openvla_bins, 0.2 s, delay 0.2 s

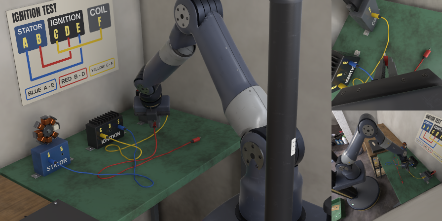R -36 42 1703, 7 59 80, 100 -2 -7, 11. Base. Camera 774, -5 -92 -39

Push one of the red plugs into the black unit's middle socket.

114 128 125 127 103 117 0 128 128 128
